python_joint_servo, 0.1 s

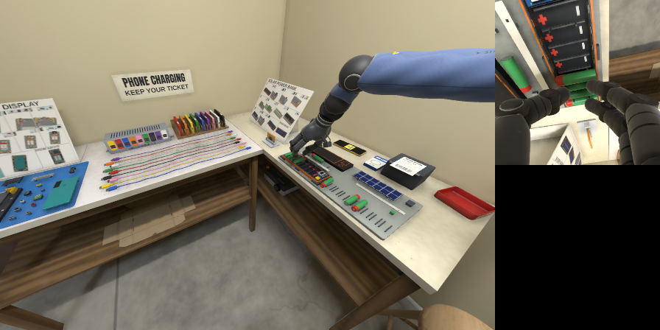R joints 113 26 -103 103 -62 9 45, 813 50 69, 24 29 -93, -60 79 10, 22, tips 0 -22 175, 15 22 177, -15 22 177. Torso joints 444. Camera 137 30 475, 74 31 -60, 38 -92 0
arm.servo_j([1.964, 0.446, -1.802, 1.792, -1.090, 0.149, 0.779])
arm.gripper.move(0.022)
arm.move_thumb(0.000, -0.022, 0.175)
arm.move_index(0.015, 0.022, 0.177)
arm.move_middle(-0.015, 0.022, 0.177)
torso.move(0.444)

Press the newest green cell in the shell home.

arm.servo_j([1.958, 0.446, -1.804, 1.792, -1.087, 0.143, 0.777])
arm.gripper.move(0.029)
arm.move_thumb(0.000, -0.027, 0.176)
arm.move_index(0.015, 0.025, 0.179)
arm.move_middle(-0.015, 0.025, 0.178)
